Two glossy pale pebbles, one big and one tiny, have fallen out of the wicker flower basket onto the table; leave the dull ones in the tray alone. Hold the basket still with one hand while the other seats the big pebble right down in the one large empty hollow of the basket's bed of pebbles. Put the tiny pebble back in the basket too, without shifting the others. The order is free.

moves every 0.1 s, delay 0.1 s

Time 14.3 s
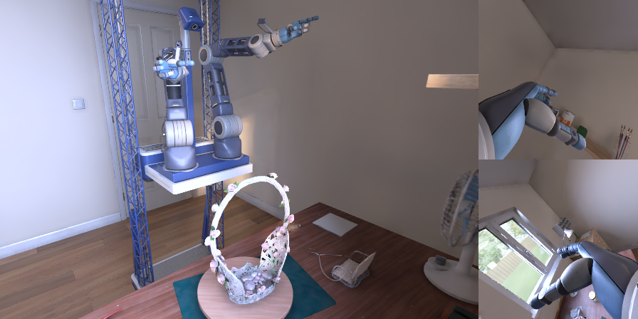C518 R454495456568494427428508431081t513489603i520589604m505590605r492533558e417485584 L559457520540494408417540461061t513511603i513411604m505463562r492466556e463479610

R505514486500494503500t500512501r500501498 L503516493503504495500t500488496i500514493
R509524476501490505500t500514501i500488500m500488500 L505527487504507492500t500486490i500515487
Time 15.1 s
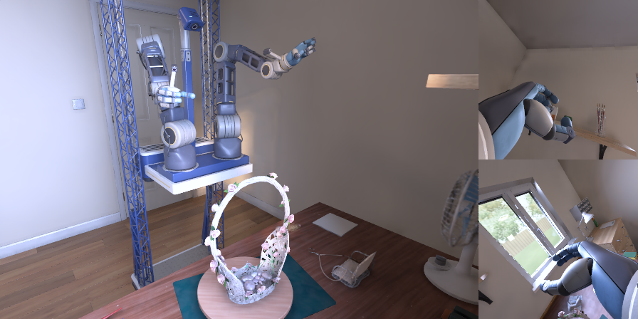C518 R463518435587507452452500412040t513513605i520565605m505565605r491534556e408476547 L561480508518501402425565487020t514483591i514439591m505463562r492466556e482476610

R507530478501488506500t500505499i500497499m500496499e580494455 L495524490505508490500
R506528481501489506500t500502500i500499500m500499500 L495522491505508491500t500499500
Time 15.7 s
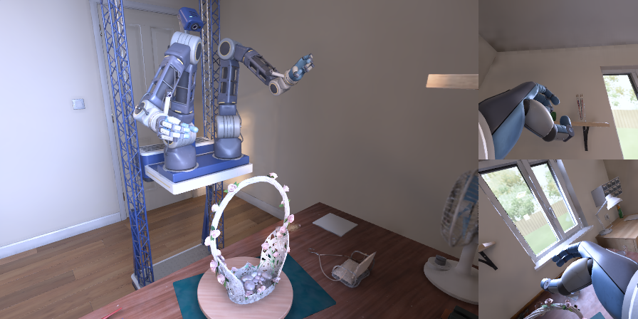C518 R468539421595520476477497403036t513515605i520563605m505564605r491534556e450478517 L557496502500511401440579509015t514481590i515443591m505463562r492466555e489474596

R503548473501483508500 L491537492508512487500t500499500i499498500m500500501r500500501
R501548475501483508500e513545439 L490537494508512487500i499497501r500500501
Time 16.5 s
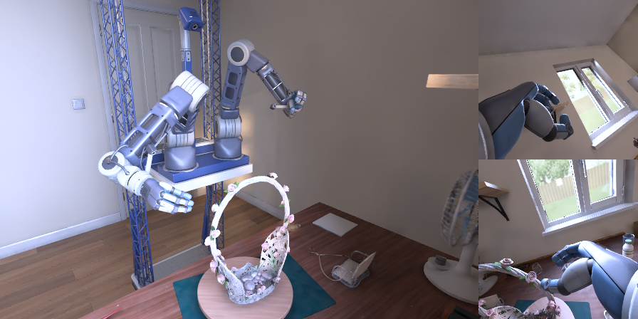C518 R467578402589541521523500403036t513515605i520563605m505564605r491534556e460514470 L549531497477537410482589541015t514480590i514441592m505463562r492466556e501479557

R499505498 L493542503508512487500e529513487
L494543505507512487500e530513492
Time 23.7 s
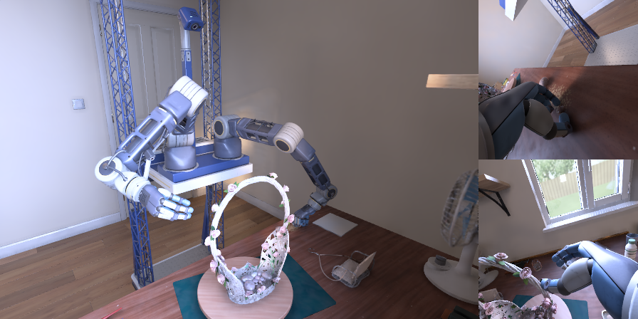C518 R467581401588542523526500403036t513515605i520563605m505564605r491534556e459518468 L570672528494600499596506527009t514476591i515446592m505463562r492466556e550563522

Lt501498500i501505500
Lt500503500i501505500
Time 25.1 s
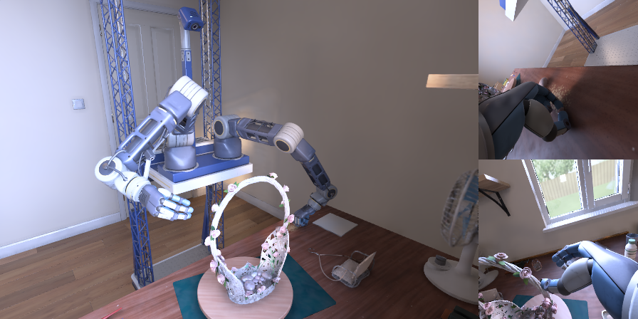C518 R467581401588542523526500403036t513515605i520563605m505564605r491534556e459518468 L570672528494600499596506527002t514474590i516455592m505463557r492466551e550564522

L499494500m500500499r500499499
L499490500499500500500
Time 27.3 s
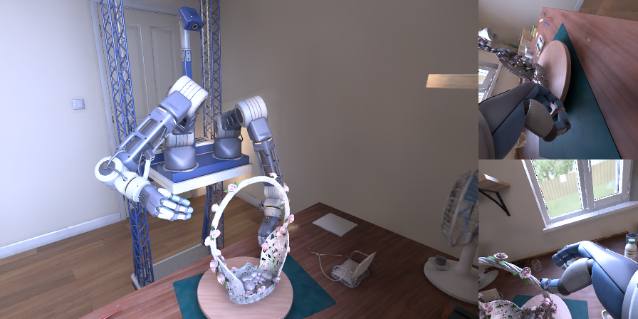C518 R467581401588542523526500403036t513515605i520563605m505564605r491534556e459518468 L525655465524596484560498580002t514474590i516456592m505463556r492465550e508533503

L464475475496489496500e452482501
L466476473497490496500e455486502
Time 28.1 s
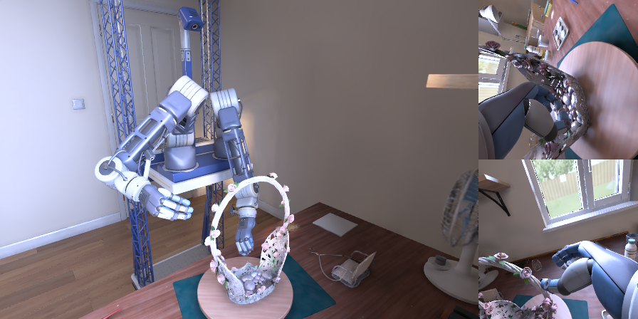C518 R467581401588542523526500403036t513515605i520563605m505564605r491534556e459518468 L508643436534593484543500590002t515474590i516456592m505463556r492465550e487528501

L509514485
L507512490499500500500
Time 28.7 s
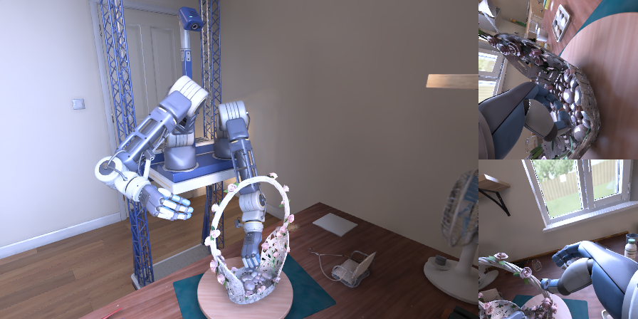C518 R467581401588542523526500403036t513515605i520563605m505564605r491534556e459518468 L513650428534593484543500590002t515474590i516456592m505463556r492465550e493537498

hold
hold
L500499501
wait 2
L500504501
L499510501
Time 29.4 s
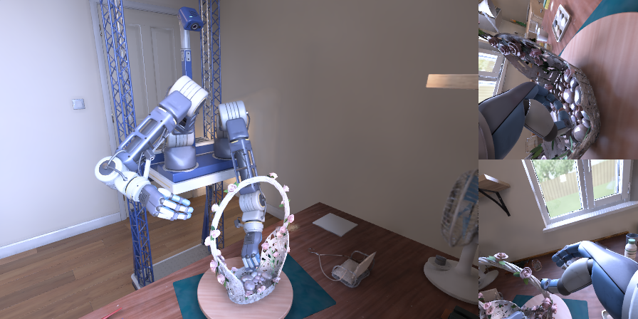C518 R467581401588542523526500403036t513515605i520563605m505564605r491534556e459518468 L513650428534593484543500590002t515474590i516456592m505463556r492465550e493537498

L499512501
L499511500500500500500
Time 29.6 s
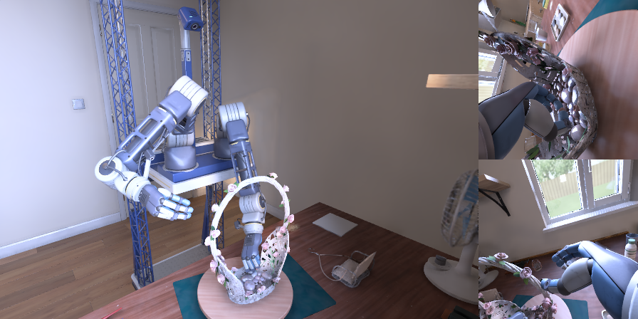C518 R467581401588542523526500403036t513515605i520563605m505564605r491534556e459518468 L513652428534593484543500590002t515474590i516456592m505463556r492465550e493539498

L499509501
L499506501t500499500i501503498
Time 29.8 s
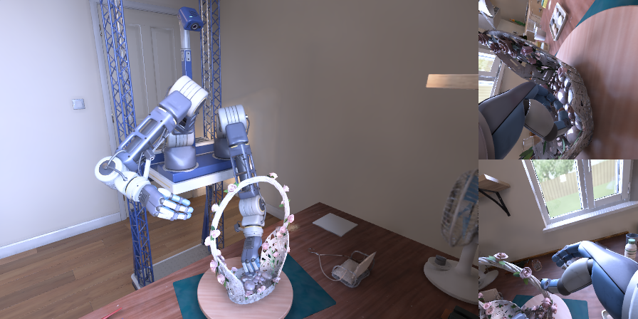C518 R467581401588542523526500403036t513515605i520563605m505564605r491534556e459518468 L513655428534593484543500590002t515474590i516456592m505463556r492465550e493541497

L500502501i500501500
L500501501t500501500i500499500
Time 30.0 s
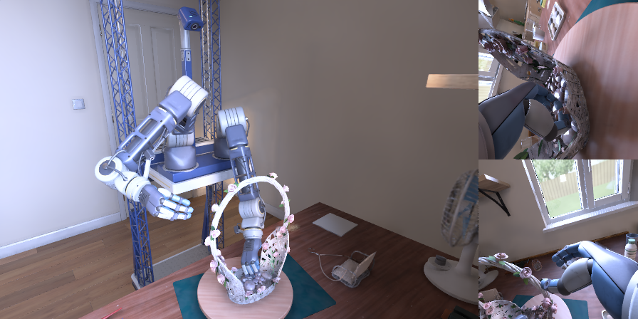C518 R467581401588542523526500403036t513515605i520563605m505564605r491534556e459518468 L513656428534593484543500590002t515474590i516456592m505463556r492465550e492543497

Lt500503500i499497500
Lt500504501i499496500
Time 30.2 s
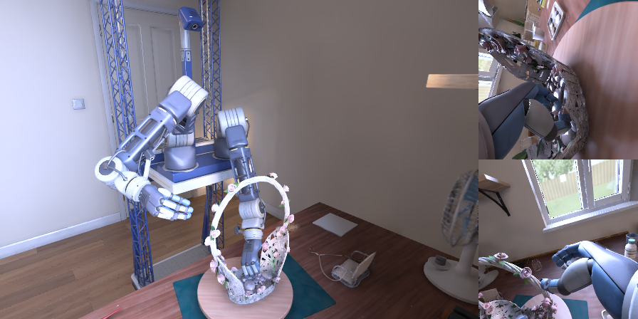C518 R467581401588542523526500403036t513515605i520563605m505564605r491534556e459518468 L513657428534593484543500590002t515474591i516455592m505463556r492465550e493543497

Lt499500500i499493500m500500502r500501502
Lt499497500m500501503r500501504
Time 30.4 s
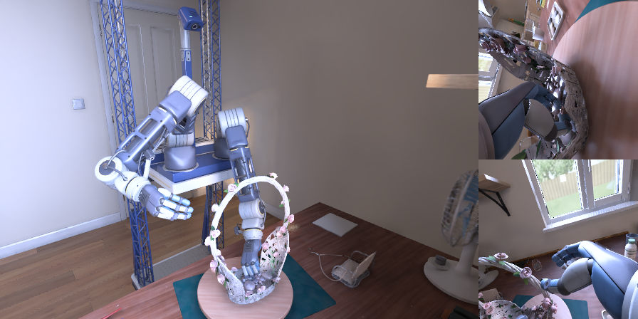C518 R467581401588542523526500403036t513515605i520563605m505564605r491534556e459518468 L513657428534593484543500590006t515477591i515453592m505463556r492465550e492543497

Lt500497499m500502504r500501504
Lm500501503r500500503
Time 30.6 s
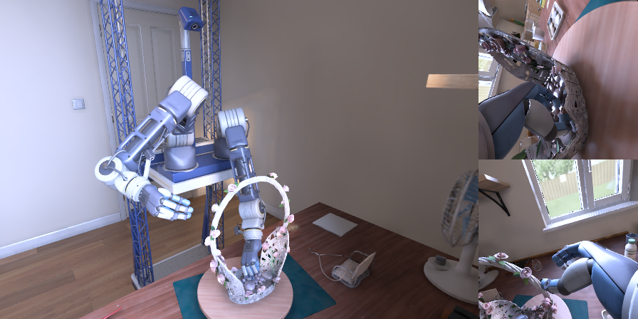C518 R467581401588542523526500403036t513515605i520563605m505564605r491534556e459518468 L513657428534593484543500590007t514476591i515449592m505464557r492466552e492543497

Lt500499500m500499504r500500502
hold
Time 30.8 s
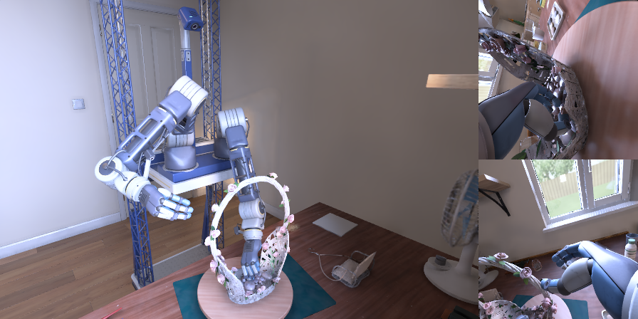C518 R467581401588542523526500403036t513515605i520563605m505564605r491534556e459518468 L513657428534593484543500590005t515474590i515448592m505465560r492466554e492543497

L500497501m500499501r500500501
L499492502m500500501
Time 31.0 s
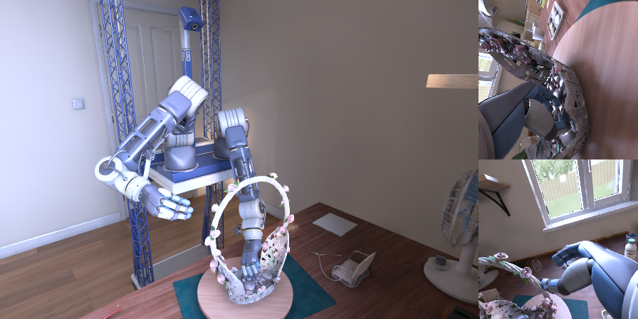C518 R467581401588542523526500403036t513515605i520563605m505564605r491534556e459518468 L513657428534593484543500590006t515474590i515447592m505464562r492466555e492543497

L499486502
L498479503
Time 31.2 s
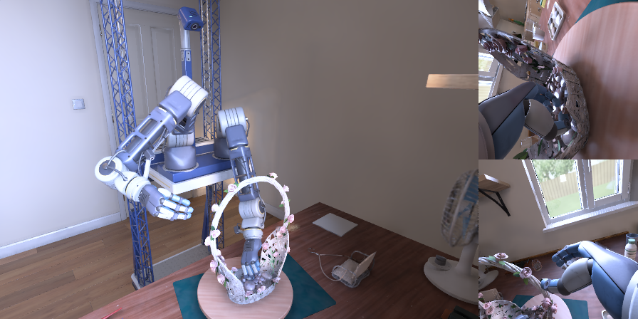C518 R467581401588542523526500403036t513515605i520563605m505564605r491534556e459518468 L513655428534593484543500590006t514474591i515447592m505464562r492466555e492542497

L496474506
L491472515
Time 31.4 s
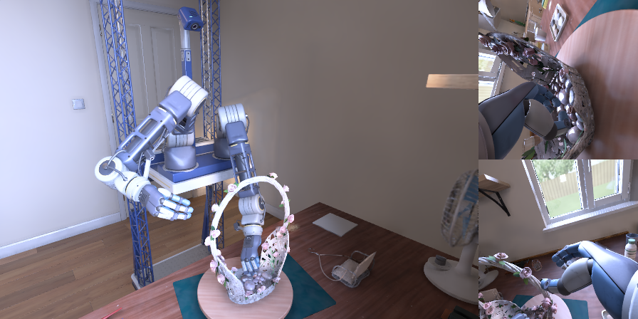C518 R467581401588542523526500403036t513515605i520563605m505564605r491534556e459518468 L512652429534593484543500590005t514474591i515447592m505464562r492466555e492538498

L487473527
L485478540e477469512
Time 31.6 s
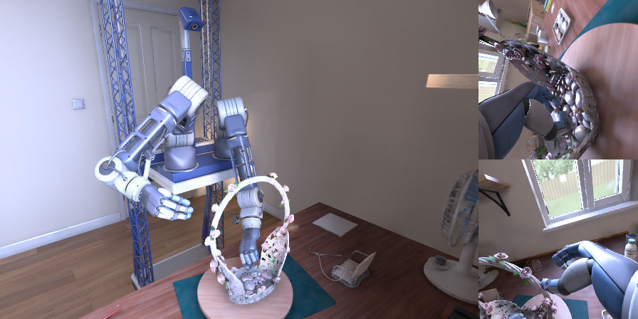C518 R467581401588542523526500403036t513515605i520563605m505564605r491534556e459518468 L511646431534593484543500590005t514474591i515447592m505464563r492466555e491532500

L485483548e476473513
L492489553e483478512
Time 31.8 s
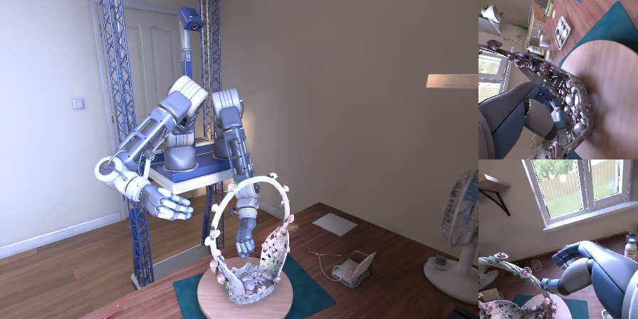C518 R467581401588542523526500403036t513515605i520563605m505564605r491534556e459518468 L507641439534593484543500590005t514474591i515447592m505464563r492466555e486525502

L501492554500501499500e492482510
L510496553e501488506
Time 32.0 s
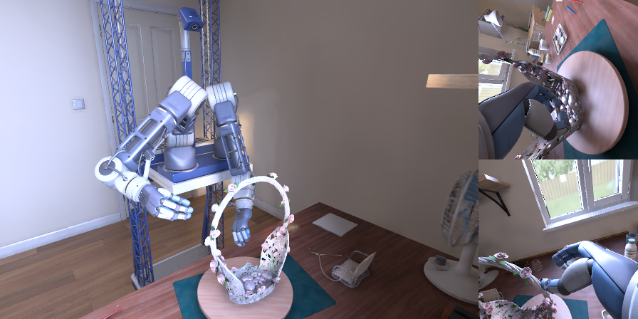C518 R467581401588542523526500403036t513515605i520563605m505564605r491534556e459518468 L505639450534593483543500590005t514474591i515447592m505464563r492466555e482520505

L517500552500501499500e509496502
L523502550500502499500e516500500
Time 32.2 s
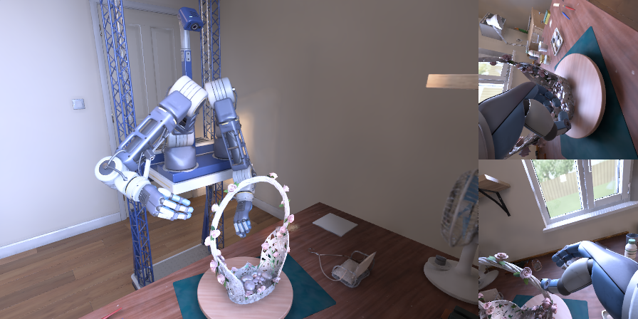C518 R467581401588542523526500403036t513515605i520563605m505564605r491534556e459518468 L507638461535592483544500590005t514474591i515447592m505464563r492466555e481517507

L526503548500502499500
L528505547500502499500
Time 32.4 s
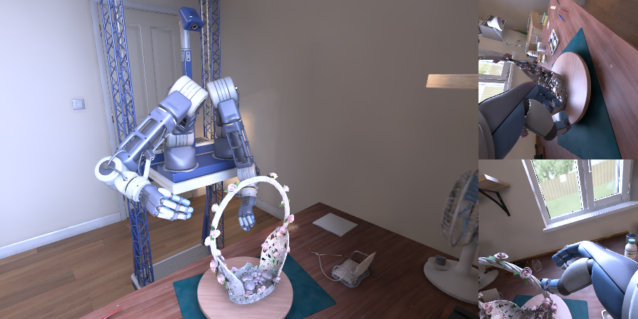C518 R467581401588542523526500403036t513515605i520563605m505564605r491534556e459518468 L512638472535592482545500589005t514474591i515447592m505464563r492466555e484517507

L528505548500501498500
L528505548500501498500
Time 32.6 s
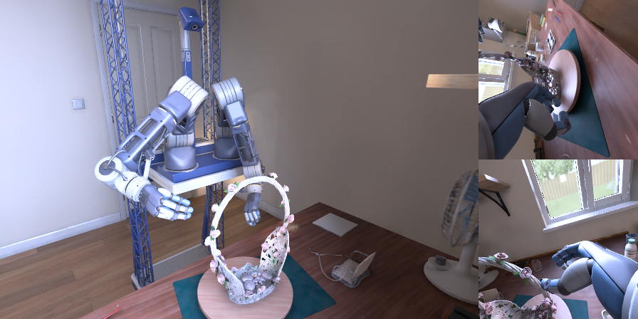C518 R467581401588542523526500403036t513515605i520563605m505564605r491534556e459518468 L518639481536592482546500589005t514474591i515447592m505464563r492466555e490519506

L528504547500502499500e532517496
L528505547500502499500
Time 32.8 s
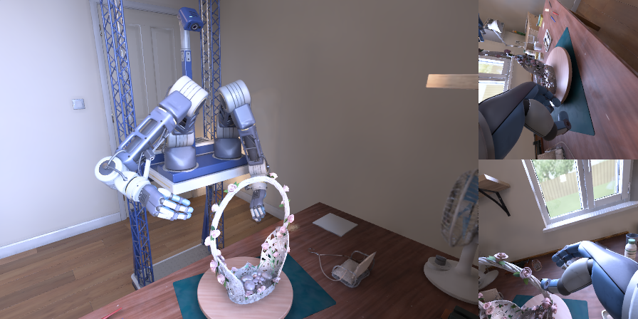C518 R467581401588542523526500403036t513515605i520563605m505564605r491534556e459518468 L523640492537591481547499588005t514474591i515447592m505464563r492466555e496521506

L527505547
L527504545499501499500
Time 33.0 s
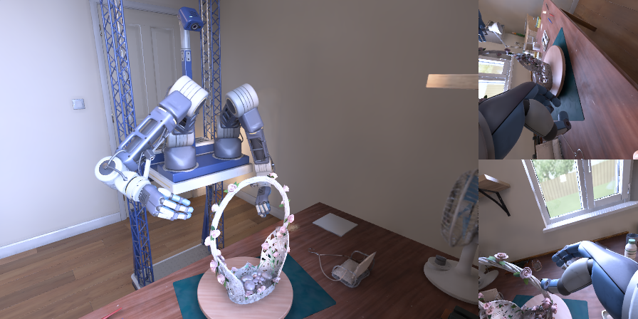C518 R467581401588542523526500403036t513515605i520563605m505564605r491534556e459518468 L529641501537591481548499588005t514474591i515447592m505464563r492466555e503525505

L525503542499501499500e538521505
L518503532500501499500
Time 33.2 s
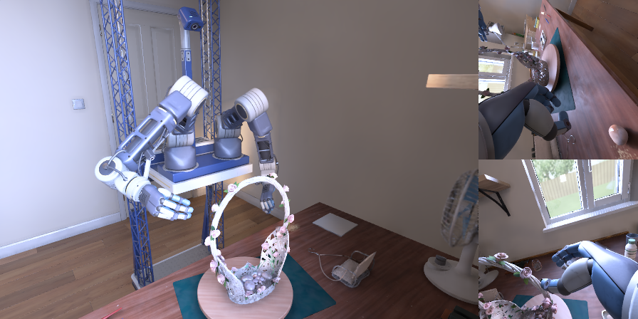C518 R467581401588542523526500403036t513515605i520563605m505564605r491534556e459518468 L535642511538590480549499587005t514474591i515447592m505464563r492466555e513529506

L512502521500501499500
L506500511
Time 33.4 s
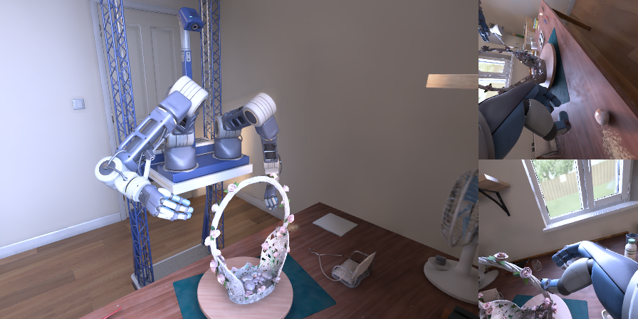C518 R467581401588542523526500403036t513515605i520563605m505564605r491534556e459518468 L539643518538590479549499587005t514474591i515447592m505464563r492466555e519533507

L502500505
hold
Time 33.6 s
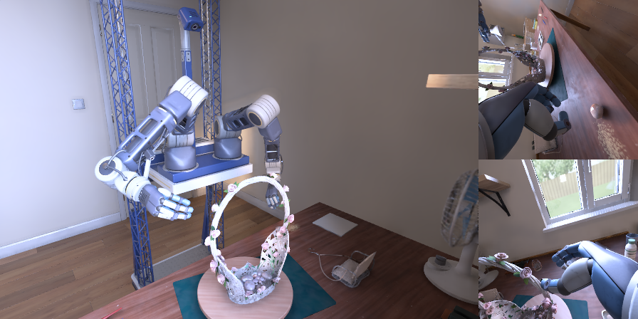C518 R467581401588542523526500403036t513515605i520563605m505564605r491534556e459518468 L541643521538590479550499587005t514474591i515447592m505464563r492466555e522535508

hold
hold
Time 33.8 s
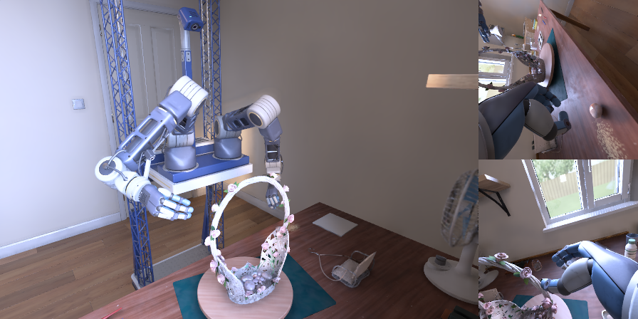C518 R467581401588542523526500403036t513515605i520563605m505564605r491534556e459518468 L541643521538590479550499587005t514474591i515447592m505464563r492466555e522535508

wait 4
L500500500t500501501i500499502
Lt500506507i498492509
Lt500517513i497478513
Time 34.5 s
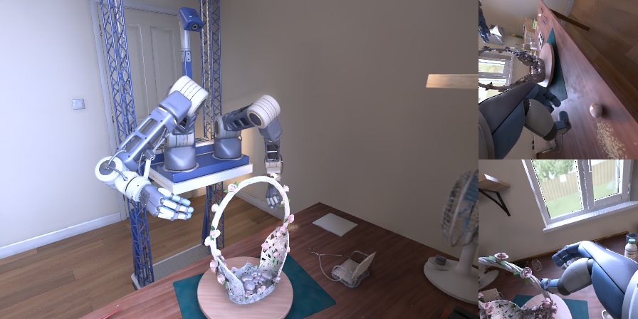C518 R467581401588542523526500403036t513515605i520563605m505564605r491534556e459518468 L541644521539590479550499587006t514474591i515447592m505464563r492466555e522535508

L499499501t501530512i499470509
Lt499527506i500475503
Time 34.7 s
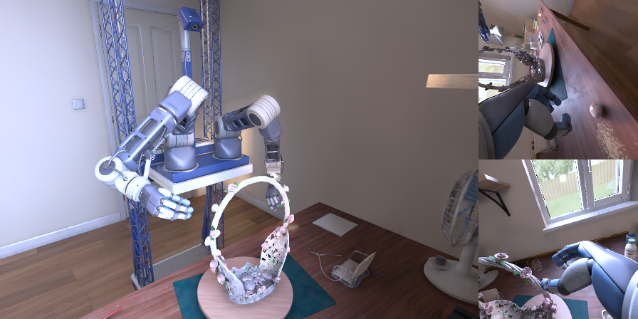C518 R467581401588542523526500403036t513515605i520563605m505564605r491534556e459518468 L541644521538590479550499587017t515480598i513437602m505464563r492466555e522535508

Lt498520500i501487500
Li500494499
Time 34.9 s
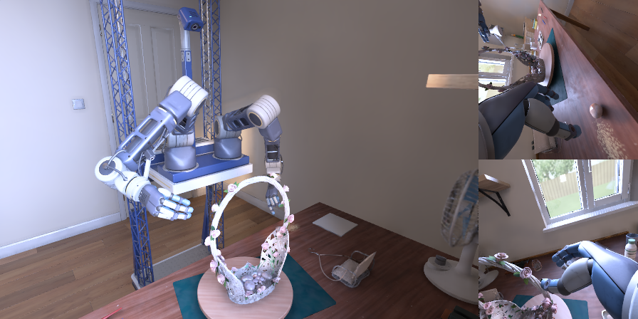C518 R467581401588542523526500403036t513515605i520563605m505564605r491534556e459518468 L541644521538590479550499587048t515501605i512417605m505464563r492466555e522535508

hold
hold
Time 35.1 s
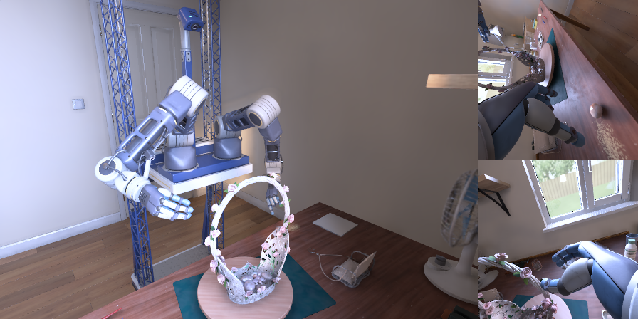C518 R467581401588542523526500403036t513515605i520563605m505564605r491534556e459518468 L541644521538590479550499587058t513509604i513412604m505464563r492466555e522535508

R508504503 L502510500t500485501i500511501
R517509506 L504521498t500484501
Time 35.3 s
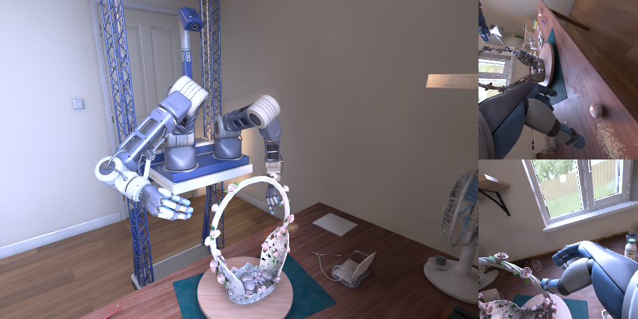C518 R467581401588542523526500403036t513515605i520563605m505564605r491534556e459518468 L541644521538590479550499587060t513510603i513411604m505464563r492466555e522535508

R522512508 L505527497t500487501i500514501
R522511508 L505528498t500499500i500502500
